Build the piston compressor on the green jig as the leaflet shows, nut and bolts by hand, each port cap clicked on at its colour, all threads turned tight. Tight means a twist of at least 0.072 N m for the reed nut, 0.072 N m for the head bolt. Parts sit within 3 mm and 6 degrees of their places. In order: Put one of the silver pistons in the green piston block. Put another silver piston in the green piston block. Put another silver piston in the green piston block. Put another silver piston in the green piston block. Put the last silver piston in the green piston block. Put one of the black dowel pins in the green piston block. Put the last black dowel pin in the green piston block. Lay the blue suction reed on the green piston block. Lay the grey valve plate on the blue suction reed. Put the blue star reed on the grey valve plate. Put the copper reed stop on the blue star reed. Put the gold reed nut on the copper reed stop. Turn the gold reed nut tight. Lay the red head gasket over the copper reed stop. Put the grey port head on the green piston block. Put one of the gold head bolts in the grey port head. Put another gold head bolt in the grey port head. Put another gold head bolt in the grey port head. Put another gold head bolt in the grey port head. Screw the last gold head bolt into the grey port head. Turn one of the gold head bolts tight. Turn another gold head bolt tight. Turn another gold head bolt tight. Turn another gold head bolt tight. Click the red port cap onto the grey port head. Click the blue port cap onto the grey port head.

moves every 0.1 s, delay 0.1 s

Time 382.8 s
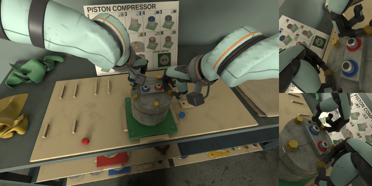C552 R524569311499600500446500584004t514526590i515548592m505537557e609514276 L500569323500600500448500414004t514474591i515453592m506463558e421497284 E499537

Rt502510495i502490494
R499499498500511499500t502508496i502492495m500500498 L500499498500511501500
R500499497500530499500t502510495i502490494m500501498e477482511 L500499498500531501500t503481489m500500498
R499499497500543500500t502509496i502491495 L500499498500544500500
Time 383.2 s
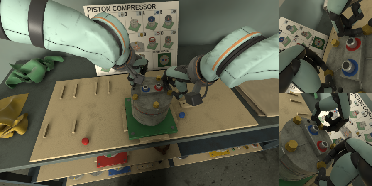C552 R524569311500600500452500588004t514526590i515548592m505537554e607513277 L500569323500600500443500418004t514474591i516453592m506463555e420498285 E499537

R499498497500548500500t503510495i502489494 L500499498500547499500
R498498497500546499500t504512494i502488493 L501499498500545499500m500499499
R498498498501540499500t504514493i502487491 L501499498500541499500
R499498498501535499500t504516492i503485490 L501500497500536499500
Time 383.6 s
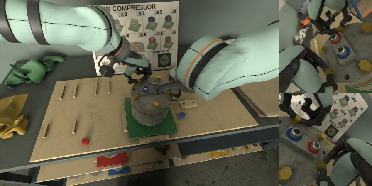C552 R524570311499600499517501599003t513527590i515548591m505538553e591500282 L501569323499600500404499471004t517475591i515453592m506463554e412513289 E499537

R499498498500532499500t505518490i503484488 L500500497500532500500
R498498499500523499500 L500500498500523500500
R498498499500511499500t506519490i503482488 L500500499500511500500
Rt504510496i502490495 Lt498490495i502510494
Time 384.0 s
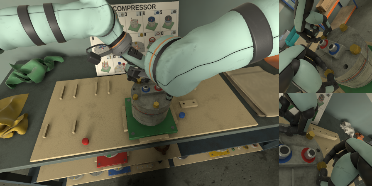C552 R524570311500600500558500581003t511527590i516548591m505538553e576492282 L501569323500600500401500517004t518474591i515453593m506462553e415524294 E499537

Rt501500500i501500500 Lt501500500i500500501
Rt501498500i500501500 Lt501501500i500499500
Ri498502499 L499499499t501502500i500498500
Rt500497500i499502499 Lt501502500i500497500
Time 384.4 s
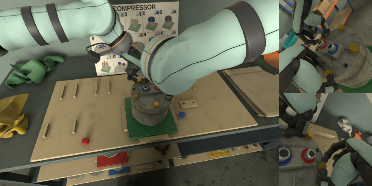C552 R524570311500600500560500580004t511526590i518549592m505538553e575491283 L501569323500600500402500520006t518475591i515452593m506462553e415525295 E499537

Rt500497500i499503500 Lt500503500i499497500
Rt500496500i498506500m500499503 Lt499504499i499492499m500501503
Rt502498500m500499506 Lt497501499i499494499m500500505
Rt502500500m500499507 Lt497499499m500500505
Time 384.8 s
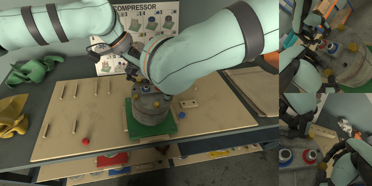C552 R524570311500600500561500580010t512523590i516552592m505537553e575491282 L501569323500600500402500520011t518479591i515448592m506463554e416524294 E499537

Rm500500505 Lt498498500m499500505
Rt501501500m500500504 Lm499501504
Lt499499500
Li500501500m500500502
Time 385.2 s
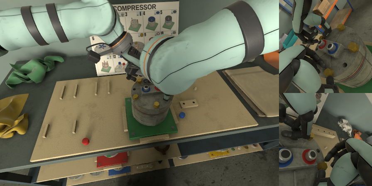C552 R524570311500600500561500580011t514522590i515556592m505536561e575491282 L501569323500600500402500520012t515478590i514444592m505463560e416524295 E499537

hold
hold
R501499499500483500500 L500499499500483500500
R501499500500466500500 L500499499500465500500e489476489
R501498499500460501500 L500498498500460500500
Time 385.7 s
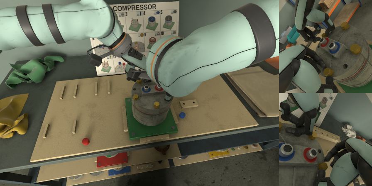C552 R524570311501600499545500589011t514523590i515556592m505536562e579493282 L501570323500600500400500501011t514477590i514444592m505463562e415523293 E499537

R501498499500460501500 L500498498500460500500
R500499500501460501500 L499498499501460500500
R500499500501463501500 L499498499501463500500
R500499500500477500500 L499497499500477499500e513478493
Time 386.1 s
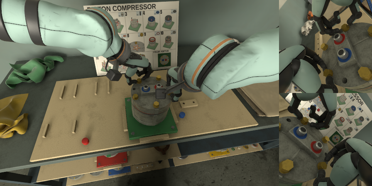C552 R524569311500600500486500599011t514523590i515556592m505536562e597505281 L501569323500600500417500444011t514477590i514444592m505463562e414506287 E499537

R500499499500491500500
hold
Lt500498500i500503500
Lt501496500i501505500
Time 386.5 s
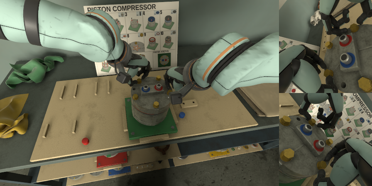C552 R524570311501600500472500596011t514523590i515556592m505536562e603510279 L501569323501600500426500433011t514477590i514445592m505463562e417500285 E499537

R500498499 Li501505500
Lt500497500i501505500
Lt500502500i501505500
L500499499i501505500
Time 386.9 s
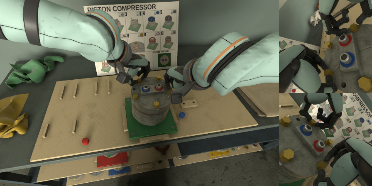C552 R524569311500600500472500596011t514523590i515556592m505536562e603510279 L501569323500600500425500433005t515475591i516450592m505463562e417500285 E499537

Lt500501499i500501499
Lt501493497i501506496m500500499
Lt501485493i502512491m500500497
Lt502481491i503516489
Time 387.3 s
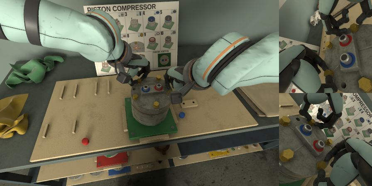C552 R524569311500600500472500596011t514523590i515556592m505536562e603509279 L501569323500600500425500433004t515474590i516453591m505463561e417500285 E499537

Lm500500497
Lt502482491i503518488m500500497
Lt503482490
Li504518487m500500497
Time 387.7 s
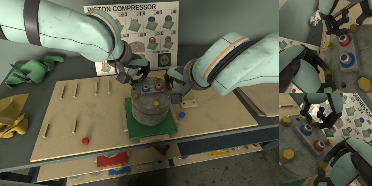C552 R524569311500600500472500596011t514523590i515556592m505536562e603509279 L501569323501600500425500433003t514474590i516453592m505463558e417500285 E499537

hold
hold
R499499499500502500500 L500499499500502501500m500500498
R499499499500512500500 L500500499500512501500
R500499498500523500500 L500500499500522500500
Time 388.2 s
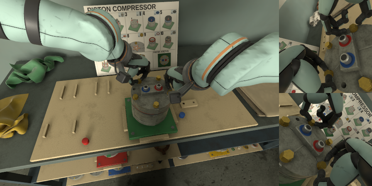C552 R524570311500600500476500597011t514523590i515556592m505536562e603509279 L501569323500600500423500437004t515474591i515453592m505463555e417500285 E499537

R500498498500526500500 L500500498500526499500m500499498
R500498499500526500500 L501500498500526500500
R500498498500525499500 L501500498500526500500
R500498497500524499500 L501500497500525500500
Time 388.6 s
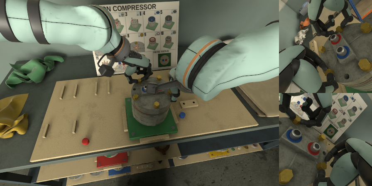C552 R524570311500600500515501599011t514523590i515556592m505536562e593503282 L501569323500600500405499470004t518474591i515453592m505462552e413510288 E499537

R500498498501523500500 L501500497500524500500t497482489
R500498498501521500500 L501500497500522499500
R500498498500513499500 L501500498500513499500
Lt498486493i503515490
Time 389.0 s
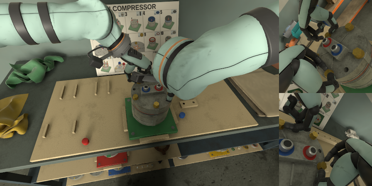C552 R524569311500600500547500588011t514523590i515556592m505536562e581494283 L501569323500600500400500503004t519474591i515452593m505462552e414521293 E499537

L500500499t499495498i501506497
Lt500501500i500499500
Lt500502500
Lt500502500i500497500
